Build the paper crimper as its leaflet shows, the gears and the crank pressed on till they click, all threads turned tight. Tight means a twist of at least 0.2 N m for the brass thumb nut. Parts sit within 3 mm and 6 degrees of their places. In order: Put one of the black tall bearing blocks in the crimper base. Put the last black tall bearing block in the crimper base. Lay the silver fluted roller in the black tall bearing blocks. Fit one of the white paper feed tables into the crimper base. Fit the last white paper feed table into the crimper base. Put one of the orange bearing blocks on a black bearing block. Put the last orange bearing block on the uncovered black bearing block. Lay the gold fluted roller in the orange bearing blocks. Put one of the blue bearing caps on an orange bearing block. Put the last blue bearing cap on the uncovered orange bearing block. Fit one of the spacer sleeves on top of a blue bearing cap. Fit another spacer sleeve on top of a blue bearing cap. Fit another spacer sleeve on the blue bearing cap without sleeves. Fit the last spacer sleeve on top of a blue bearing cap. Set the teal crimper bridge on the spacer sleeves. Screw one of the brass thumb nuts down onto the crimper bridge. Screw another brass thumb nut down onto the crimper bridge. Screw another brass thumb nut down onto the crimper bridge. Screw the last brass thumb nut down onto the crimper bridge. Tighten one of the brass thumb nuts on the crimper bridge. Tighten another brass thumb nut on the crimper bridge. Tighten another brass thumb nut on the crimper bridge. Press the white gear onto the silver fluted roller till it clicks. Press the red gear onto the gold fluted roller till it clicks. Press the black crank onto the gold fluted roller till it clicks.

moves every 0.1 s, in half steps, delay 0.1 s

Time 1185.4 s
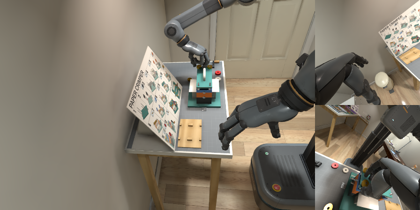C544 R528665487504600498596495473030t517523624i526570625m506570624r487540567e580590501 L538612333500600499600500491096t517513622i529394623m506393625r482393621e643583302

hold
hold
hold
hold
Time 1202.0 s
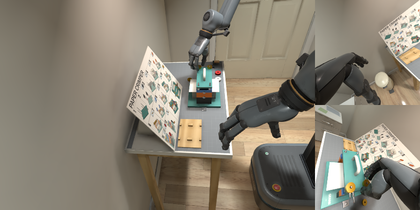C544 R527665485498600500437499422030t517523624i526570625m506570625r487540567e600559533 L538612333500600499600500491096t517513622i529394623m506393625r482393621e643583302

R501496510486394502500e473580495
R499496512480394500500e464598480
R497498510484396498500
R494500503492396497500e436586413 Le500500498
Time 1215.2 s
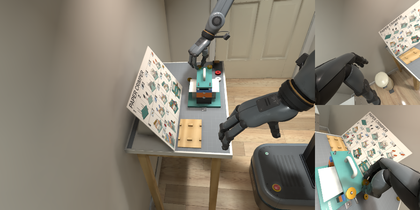C544 R527666486500600499407499463017t515528624i525561624m506561625r486543556e600555531 L538611334500600499600500491096t517513622i529394623m506393625r482393621e644582302

R502500496502518500500e505508509
R502502498504518500500
R502500498502518500500e498500498
R502500496500518500500
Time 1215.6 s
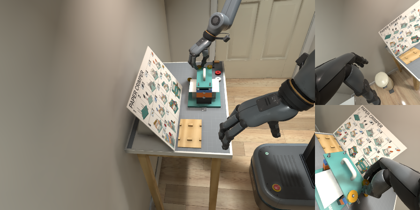C544 R527666486499600500403499475017t515528624i525561624m506561625r486543556e601555532 L538612334500600499600500491096t517513622i529394623m506393625r482393621e643583302

R500500496500544500500e494510499
R497500494500578500500t505515496e488530501
R498500496500598496500e479546496
R498500496497604490500
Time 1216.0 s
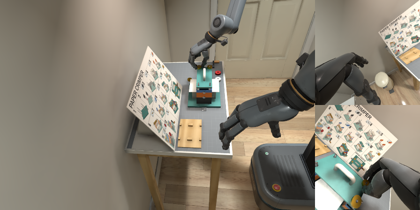C544 R527666486499600499402500519017t514527624i525561624m506561625r486543556e599561532 L539611334500600499600500491096t517513622i529394623m506393625r482393621e644583302

R498500496497606488500
R500500496497606492500
R502502498500606498500e458520444
R504504500504606500500t504512497i500498499m500489496
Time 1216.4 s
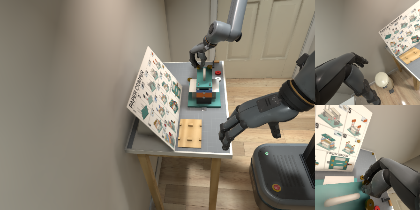C544 R526665486503600494436506576015t517530623i525560624m506563625r486543556e592564525 L538612333500600499600500491096t517513622i529394623m506393625r482393621e644583302

R504504500508606499500e458532432
R506506499510604499500t502509498m500487495 L500500502
R506506495508574497500t502506499i500501501m500488495
R503508494504532498500t499506498i500500501m500492497r500500501
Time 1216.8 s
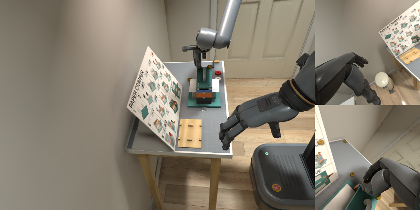C544 R526665487498600498508502600009t519534622i525558623m506562625r486543556e584570512 L538612334500600499600500491096t517513622i529394623m506393625r482393621e644582302

Rt498500500i500502501m500495498r500499502 L500500500
hold
Rt499500500m500496498r500499503
Ri500500499m500498499r500500501
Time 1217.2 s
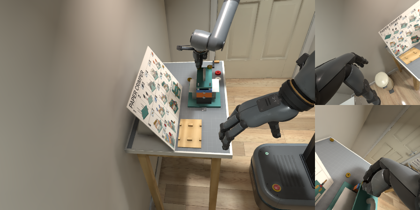C544 R526665487499600500523500597008t518535622i525559624m506561625r487542558e583572510 L539612334500600499600500491096t517513622i529394623m506393625r482393621e644583302

Rt501500500i500499500m500500501r500501499
Rt500499500i500499500m500501500r500501498
Rt500497500i500501500m500501500
Rt500496500i500502500m500502499
Rt500494501i500504500m500503500
Rt499485502i501512500m500510499r500498504
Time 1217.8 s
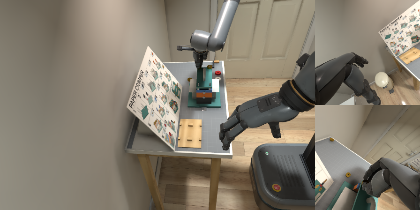C544 R527665486499600500523500597010t519535621i525560624m506564625r486543557e583572509 L539612333500600499600500491096t517513622i529394623m506393625r482393621e644583302

Rt498482503i501514501r500498506
Rt497481502m500505499r500498507
Rt498494501i500503501m500501500r500499505
R500484500500498500500t499502500i500499500r500500504
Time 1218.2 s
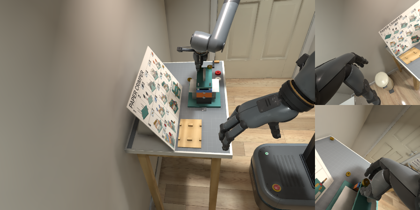C544 R527666486499600500522500597037t517519624i526573624m506573624r487541563e583572509 L538612333500600499600500491096t517513622i529394623m506393625r482393621e644583302

R500462500500494500500t500505500m500499500r500500502
R497454506500478500500m500499500
R492462515500458500500e519460528
R487474526500444500500e522464534
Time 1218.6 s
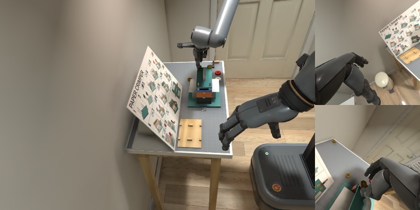C544 R526659487499600500511500599035t517521624i526572624m506572624r487540566e585566513 L538612333500600499600500491096t517513622i529394623m506393625r482393621e644583302

R483484532500440500500e527472541
R482498534500442500500e527484543
R480510534500442500500e527490541
R481522530500442500500
